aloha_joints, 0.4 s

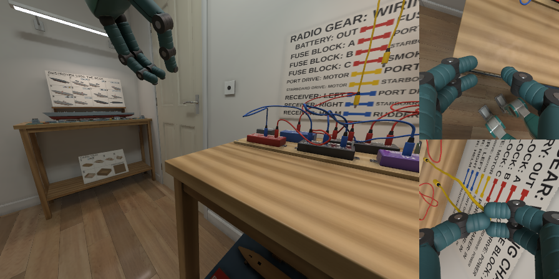R joints 138 74 -56 57 67 -109 20, 605 -449 445, 53 -23 -82, 80 -19 57, 0, tips 0 -8 129, 12 3 130, -12 3 130. L joints 130 83 -80 129 -78 57 -44, 450 83 191, 33 -46 -82, -58 -79 21, 26, tips 0 22 145, 12 -21 146, -12 -21 147. Torso joints 396. Base. Head 0 13. Camera 190 0 124, 98 0 -22, 0 -100 0
[2.274, 1.448, -1.392, 2.256, -1.355, 1.000, -0.775, 0.20, 0.000, 0.022, 0.145, 0.012, -0.021, 0.146, -0.012, -0.021, 0.147, 2.405, 1.289, -0.975, 0.990, 1.161, -1.911, 0.349, 0.00, 0.000, -0.008, 0.129, 0.012, 0.003, 0.130, -0.012, 0.003, 0.130, 0.396, 0.000, 0.000, 0.000, 0.000, 0.219]

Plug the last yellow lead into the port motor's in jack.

[2.274, 1.449, -1.392, 2.256, -1.355, 1.000, -0.775, 0.20, 0.000, 0.022, 0.145, 0.012, -0.021, 0.146, -0.012, -0.021, 0.147, 2.405, 1.289, -0.975, 0.990, 1.160, -1.911, 0.349, 0.00, 0.000, -0.003, 0.127, 0.012, 0.001, 0.129, -0.012, -0.001, 0.129, 0.396, 0.000, 0.000, 0.000, 0.000, 0.219]
